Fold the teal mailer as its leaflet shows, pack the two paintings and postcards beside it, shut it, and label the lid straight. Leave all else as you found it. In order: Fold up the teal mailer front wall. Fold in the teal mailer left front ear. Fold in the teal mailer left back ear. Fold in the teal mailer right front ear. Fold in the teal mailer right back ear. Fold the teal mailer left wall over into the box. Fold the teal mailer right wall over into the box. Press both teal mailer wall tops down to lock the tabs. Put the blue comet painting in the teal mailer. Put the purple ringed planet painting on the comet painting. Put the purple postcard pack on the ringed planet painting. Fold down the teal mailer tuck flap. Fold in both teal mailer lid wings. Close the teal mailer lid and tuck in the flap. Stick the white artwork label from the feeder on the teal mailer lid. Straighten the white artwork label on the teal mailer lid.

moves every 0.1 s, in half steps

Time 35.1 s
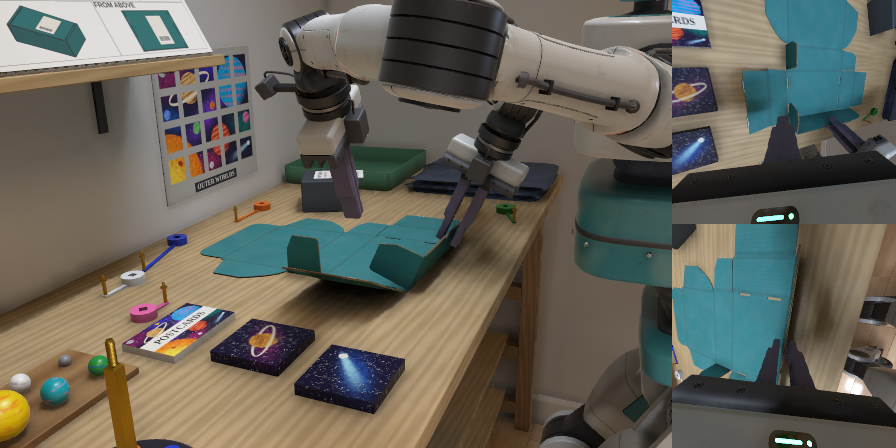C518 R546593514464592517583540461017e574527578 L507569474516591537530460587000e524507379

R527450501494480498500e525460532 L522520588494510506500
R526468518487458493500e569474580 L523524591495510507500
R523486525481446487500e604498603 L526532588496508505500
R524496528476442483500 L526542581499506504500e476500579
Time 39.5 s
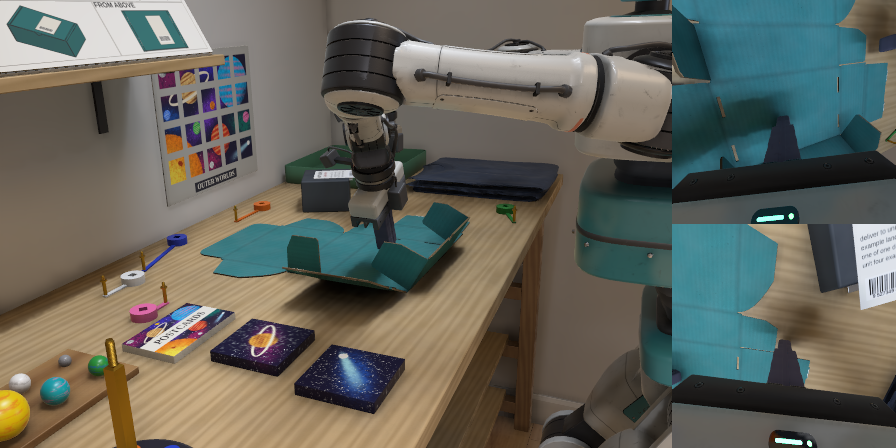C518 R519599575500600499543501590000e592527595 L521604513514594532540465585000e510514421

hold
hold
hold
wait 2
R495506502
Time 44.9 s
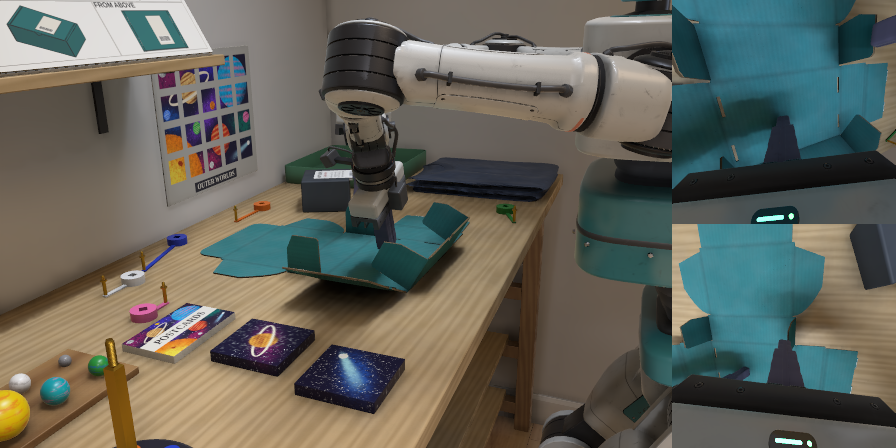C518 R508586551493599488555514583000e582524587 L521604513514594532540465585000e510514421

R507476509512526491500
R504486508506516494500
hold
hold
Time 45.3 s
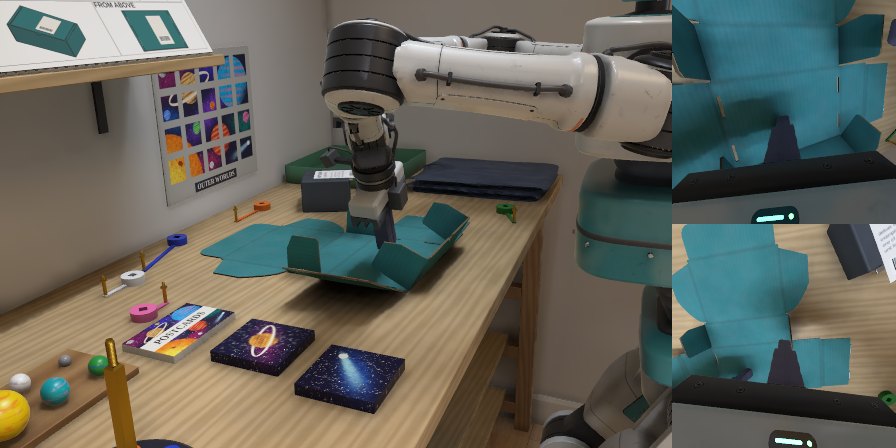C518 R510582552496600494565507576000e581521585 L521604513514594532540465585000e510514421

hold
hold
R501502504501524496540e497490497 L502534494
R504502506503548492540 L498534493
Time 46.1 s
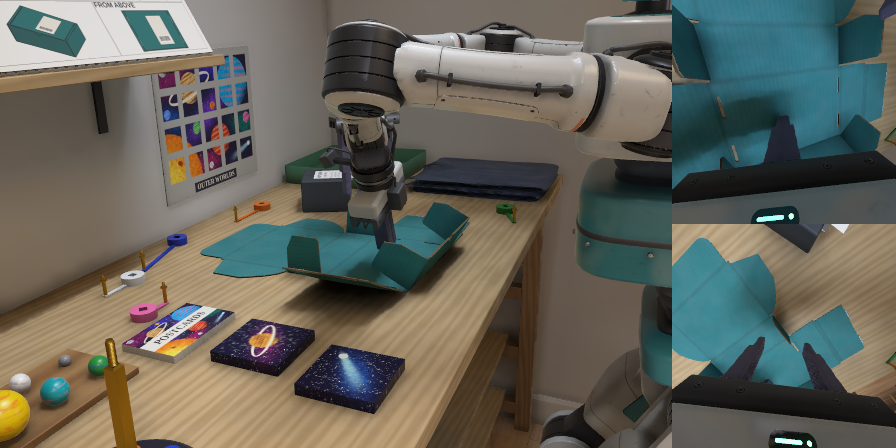C518 R512582554502600497596499530082e580519584 L521604513515593533539464585000e510514421

R504502506503556491540
R502502505501556490537
R502502505501556492500
R505502504503556492500
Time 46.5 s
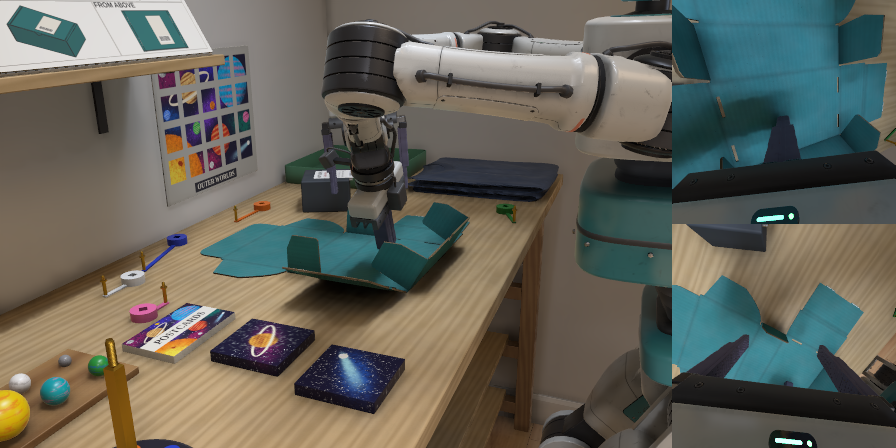C518 R513581554507600496599493487128e579518583 L521604513515593533539464585000e510514421

R504502506503556491500
R502502505503552492500
R501502503501532496500
hold
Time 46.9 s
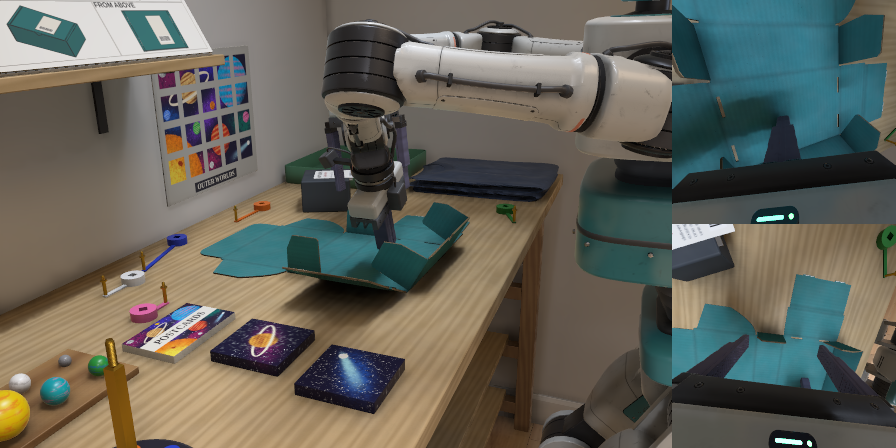C518 R514581555510599495590489458128e578518582 L521604513515593533539464585000e510514421

hold
R497504501499500497500
hold
R496504501500500500500
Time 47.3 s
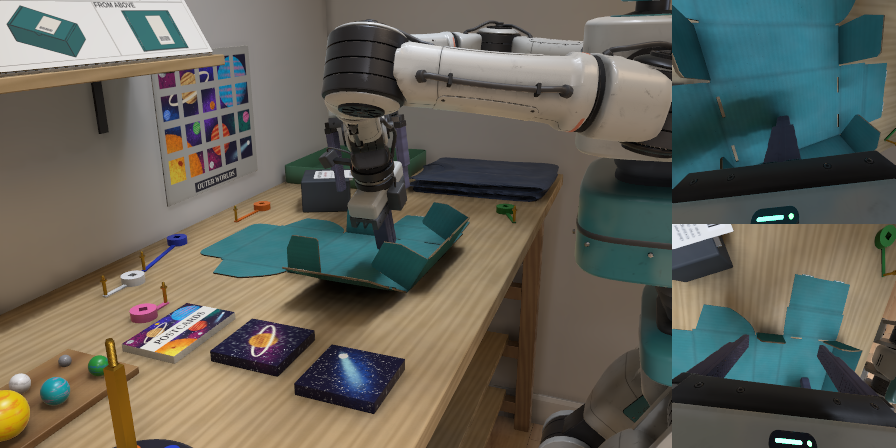C518 R514581555511599495590488457128e578518582 L521604513515593533539464585000e510514421

hold
R497506501
R497526503
R497550503
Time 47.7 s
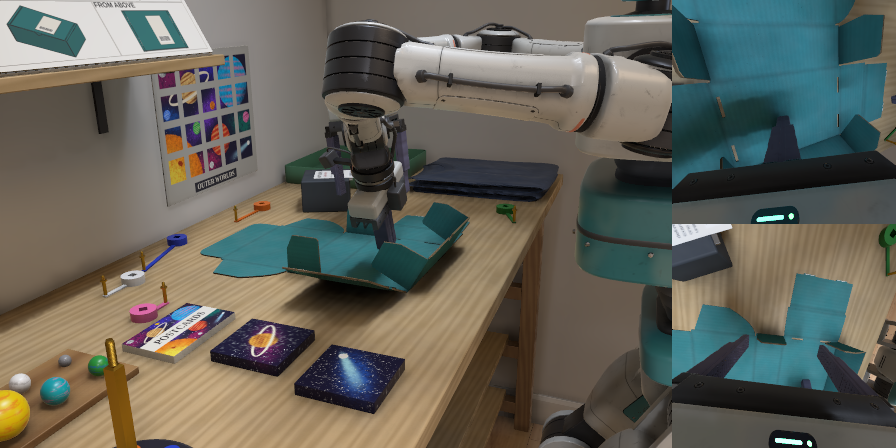C518 R514583555510599495590489457128e578519582 L521604513515593533539464585000e510514421

R497560501
R500556500
R508530496
R518504491
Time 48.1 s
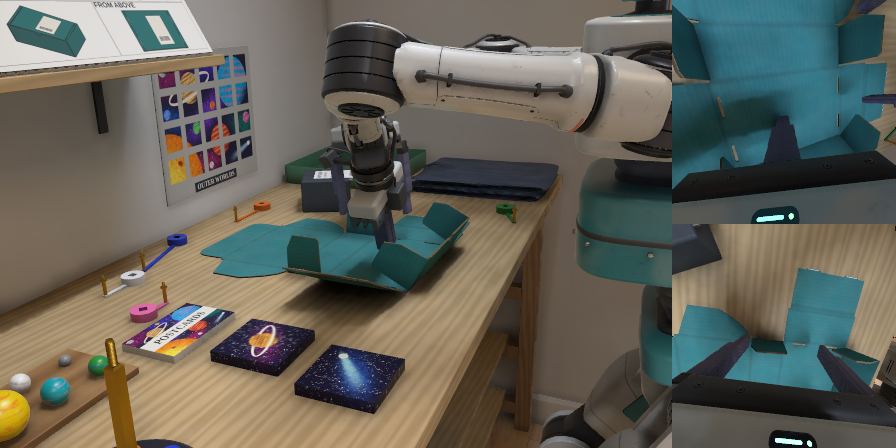C518 R515593555510599495590489457128e579524583 L521604513515593533539464585000e510514421

R525480490
R531466485
R538466482e519476517
R546474478e521478518
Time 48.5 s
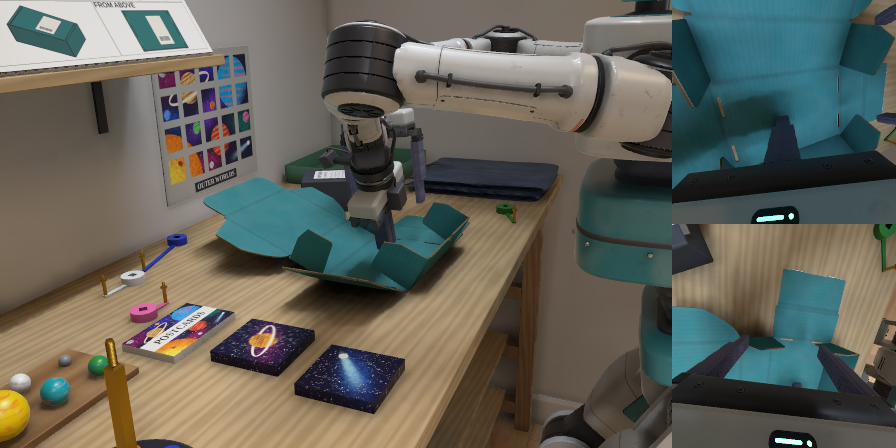C518 R522587552509600496590490457128e583520587 L521604513515593533539464585000e510514421

R550482478
R553492476
R553502476
R549512477
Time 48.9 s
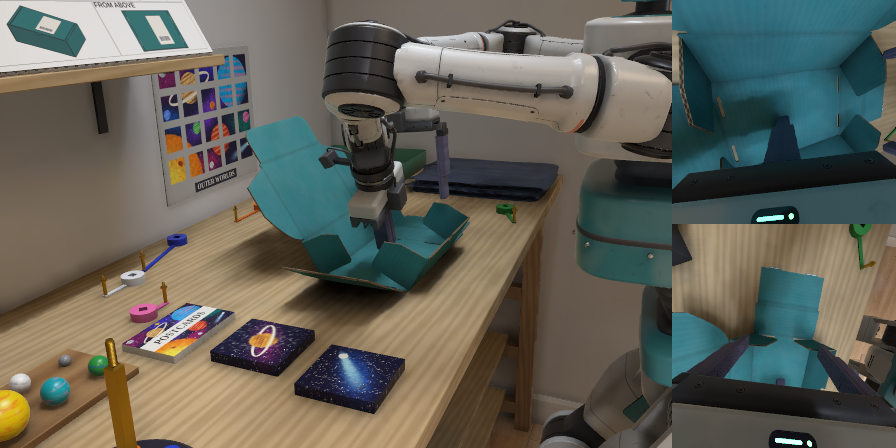C518 R534584546508600496590491457128e589518592 L521604513515593533539464585000e510514421

R529522483502500505500
R510528491506498513500
R503524497504498508500
hold
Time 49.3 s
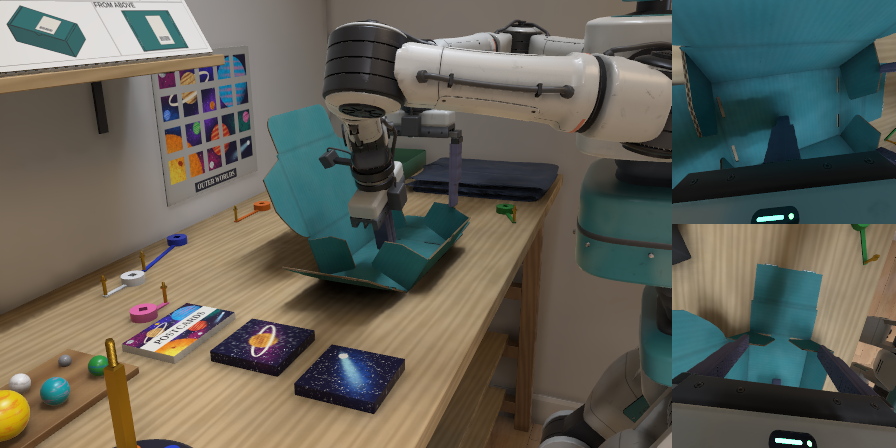C518 R536585544500600499590500457128e592518594 L521604513515593533540464585000e510514421

hold
R499520502501500498500
R499520504501500498460
R492522506498500493460
R485524507497500490460
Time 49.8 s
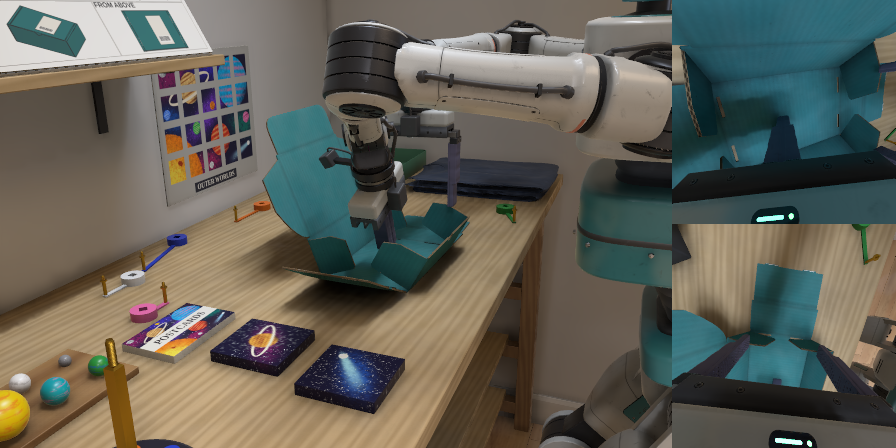C518 R535585544500600499590499457126e591518594 L521604513514593533540464585000e510514421

R489528507497500490460
R496528505498500493460
R499530504499500496463
hold
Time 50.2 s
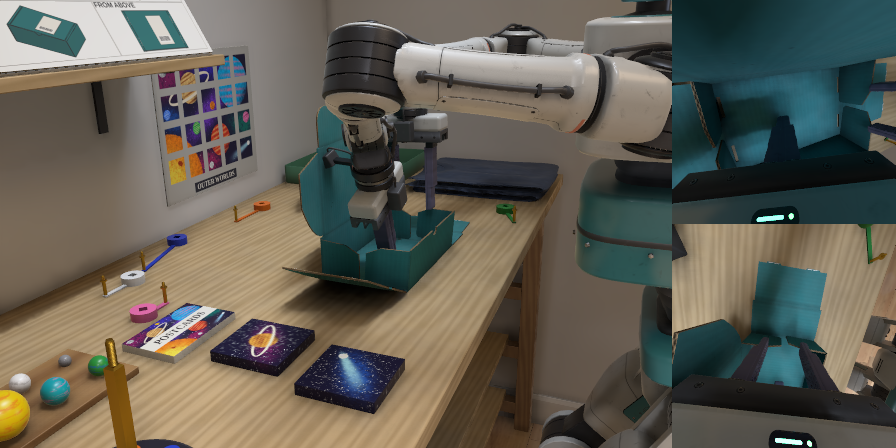C518 R534588545503600498590496457058e590520593 L521604513515593533540464585000e510514421

hold
hold
hold
L497504497
L493472495
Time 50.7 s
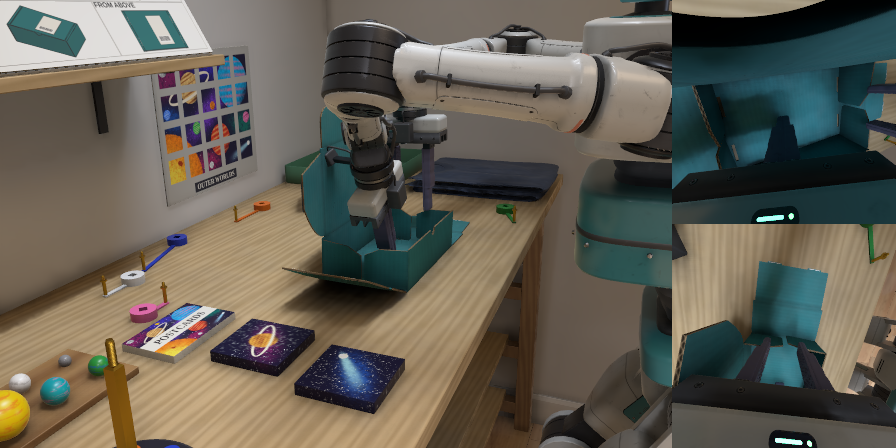C518 R533589545503600498590497457050e590520593 L521603513515594531540465585000e510514421

L486438486
L481414476e509456463
L475412462502500501500
L471420449503500499500
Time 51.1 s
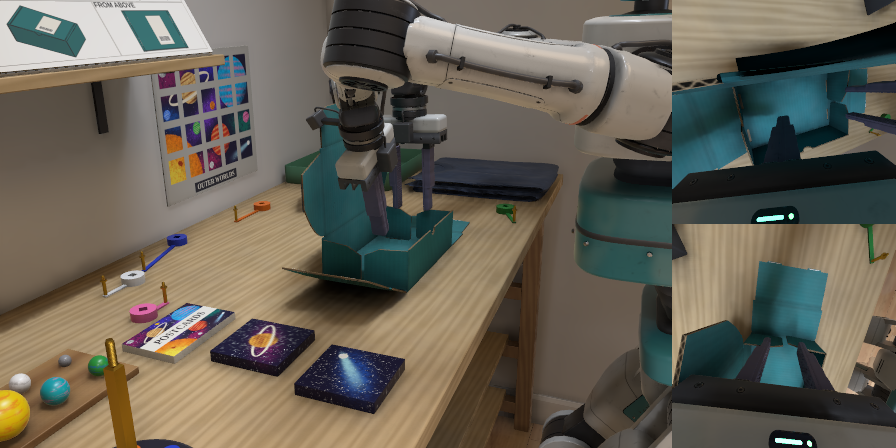C518 R533589545503600498590496457050e590520593 L516585506514594532539465585000e512506413

L467442433506500496500
L462462421509498493500
L461478412510490489500e529516400
L461490412510484489500
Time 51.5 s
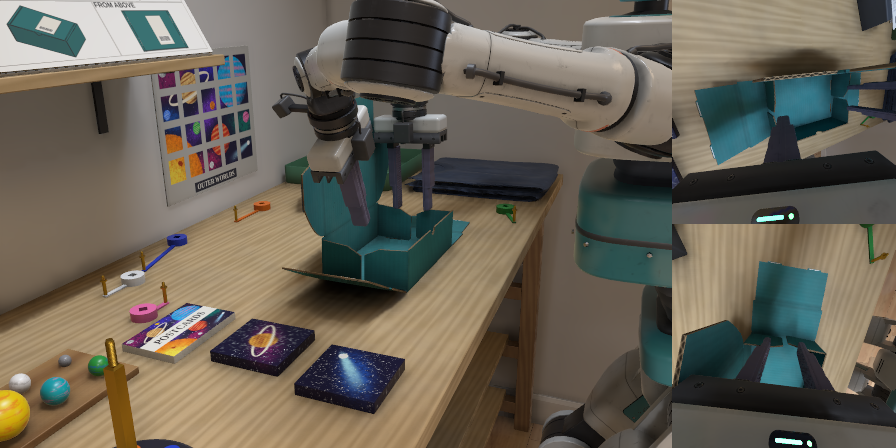C518 R533589545503600498590496457050e590520593 L508577488518590540533456584000e517507393

L460498409508482488500
L461502408507480486500
L460502409509478486500
L459504411508480488500
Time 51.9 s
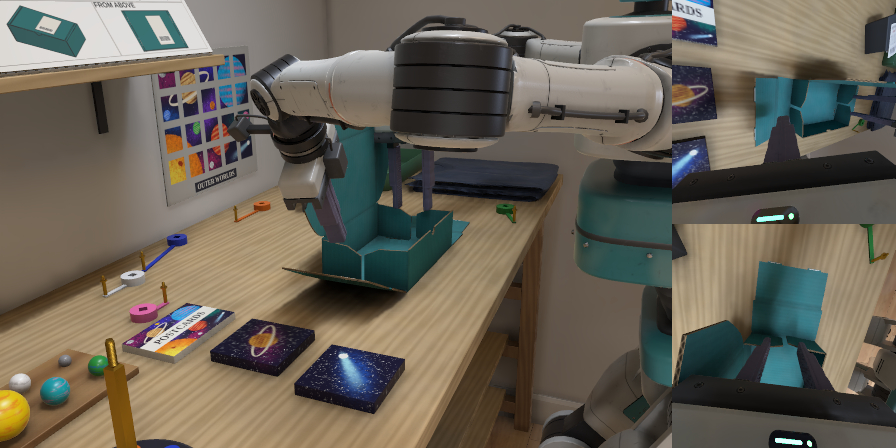C518 R533589545503600498590496457050e590520593 L500577470519585548517449584000e526515374

L465526420511482487500e539524450
R502514501499500496500 L470550436513486488500
L484564469513494492500
L499566502512502496500
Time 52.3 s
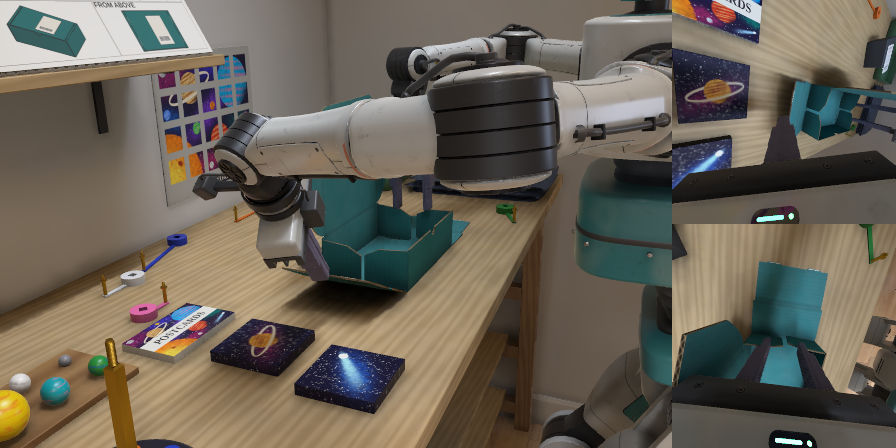C518 R533589545503600498590496457050e590520593 L494588457522578559504439579000e532521366

L512542532508508503500
L520512552504512508500
L522482557503516510500
L519468549502516507500
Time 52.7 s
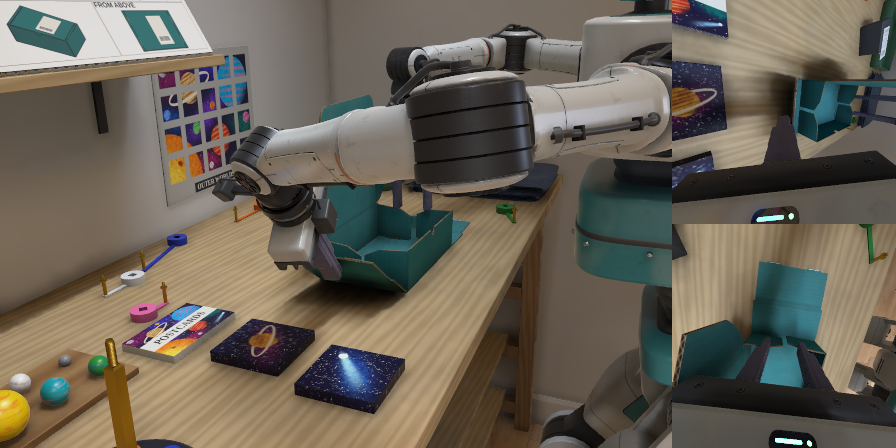C518 R533589545503600498590496457050e590520593 L498588467524577560515436576000e529522369

L511476529501508504500
hold
hold
hold
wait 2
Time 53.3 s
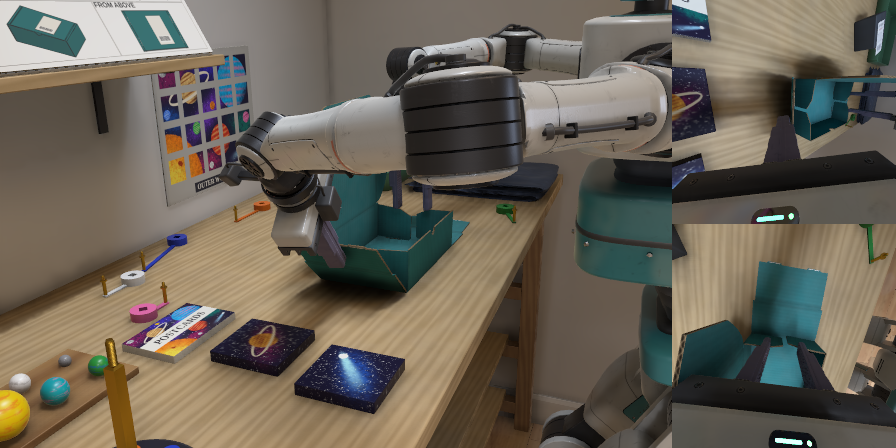C518 R533589545503600498590496457050e590520593 L499586469524577559517436575000e528521371

L497502501
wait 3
L497500501500502500540
L497500501500502500540
L499502502500500500540
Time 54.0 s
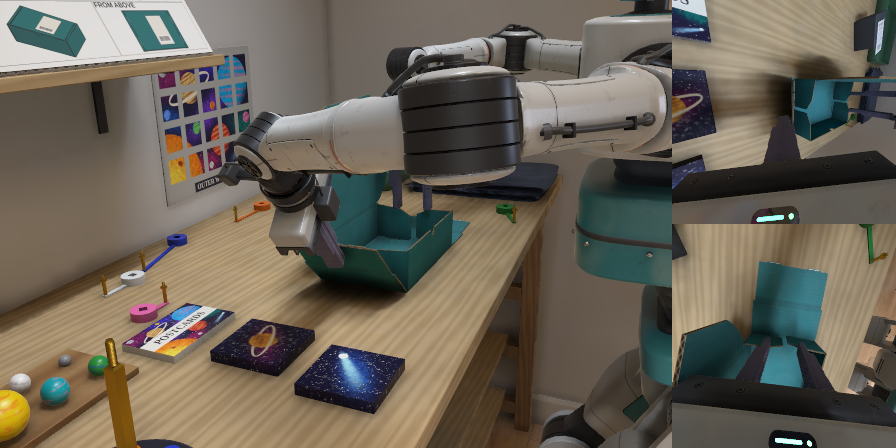C518 R533589545503600498590496457050e590520593 L499586470525577559518436575000e527521371

L500502500500500500540
L500502500500500500528
hold
L504494518505500498500
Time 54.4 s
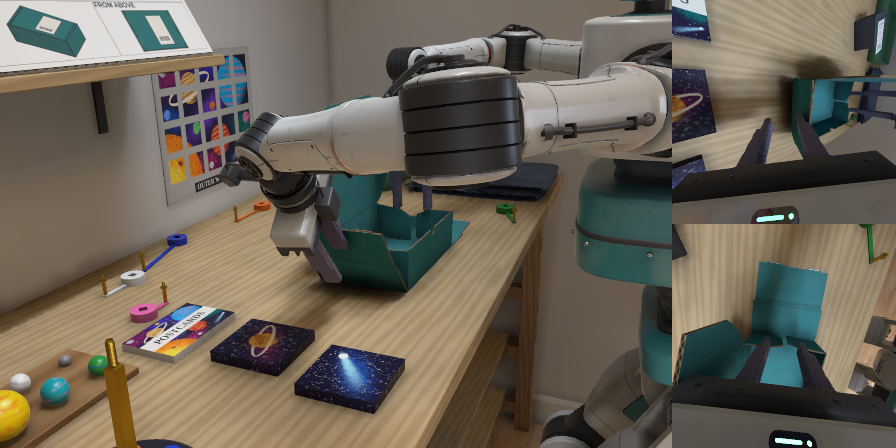C518 R533589545503600498590496457050e590520593 L499586470525577559518436575044e527521371

L514484552514504496500e488498515
L521480571517510500500e477498530
L529486574513516507500e475496534
L530500564507516509500
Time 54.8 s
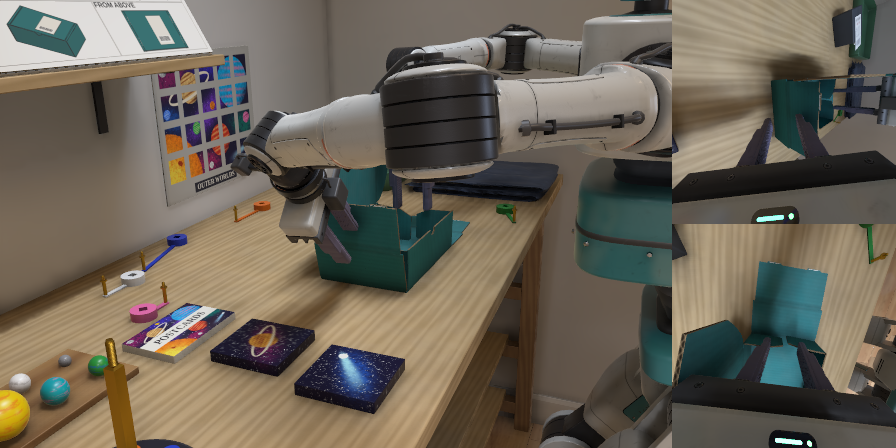C518 R533589545503600498590496457050e590520593 L503583481528571565522430568044e523521376

L528514552502512507500
L523522544496506505500
L518524538492502506500
L514518526492500504500
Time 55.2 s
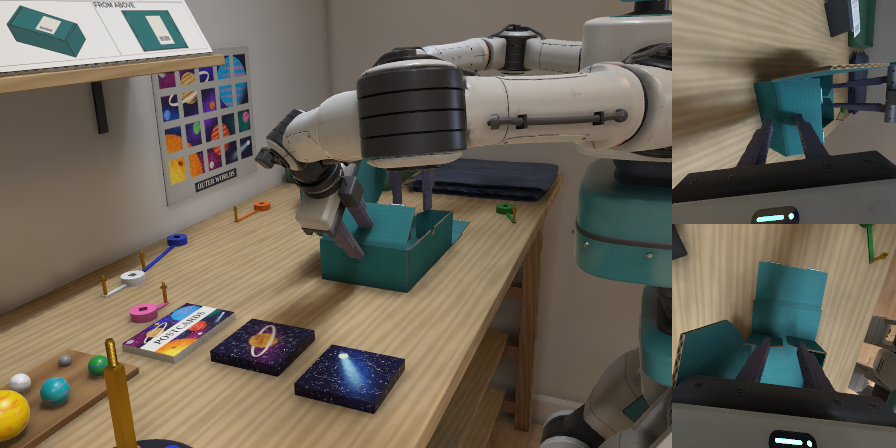C518 R533589545503600498590496457050e590520593 L509586492529573562531432566044e519520384

L505508515
hold
hold
L498508499492500504488
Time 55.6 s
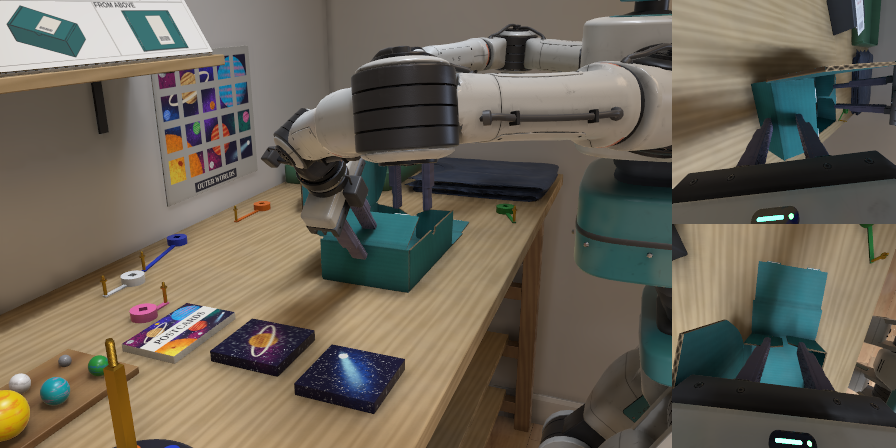C518 R533589545503600498590497457050e590520593 L510587494528574561531433567044e518520385

L497512497485500507500
L499512497475500510500
L498514499467500514500
L500514500465500515500e485446560
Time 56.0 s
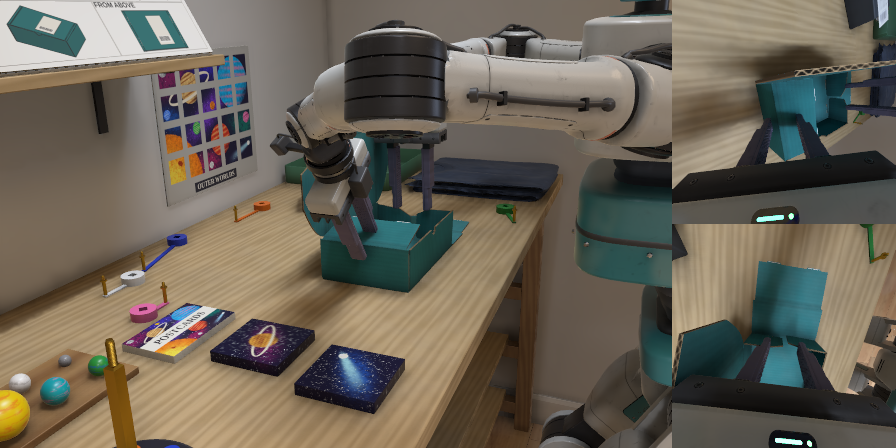C518 R533588545503600498590497457050e590520593 L510588494523583551535444575045e516513392

L500514500465500515500e488444570
L500518500465500515500
L499524497463500514500
L498530499463500514500
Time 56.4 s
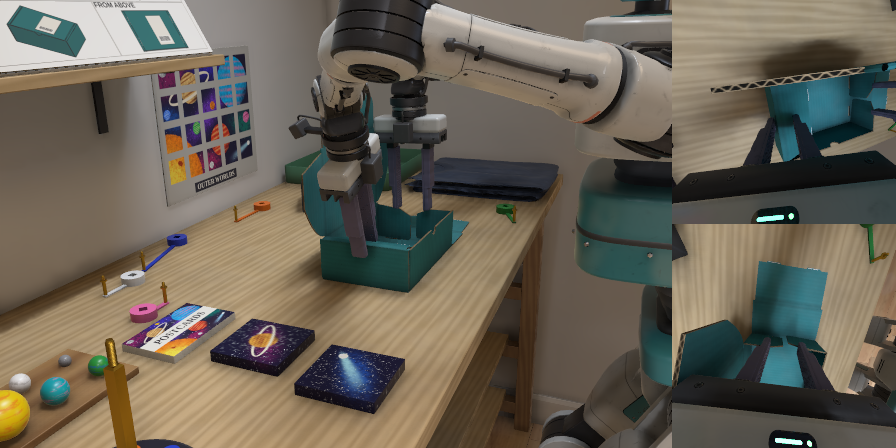C518 R533588545503600498590497457050e590520593 L510590494511596525541473587033e514503407

L498538499465500515500
L498540499472498513500
L498544499478498509497
L496544499485500505500
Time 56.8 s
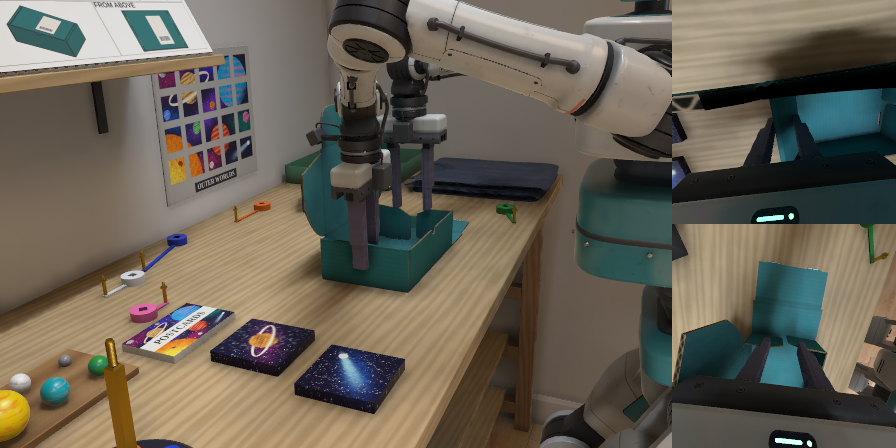C518 R533588545503600498590497457050e590520593 L510598495502600504542496591033e514500423

L497542497492500504500
L497528497
hold
L498506499
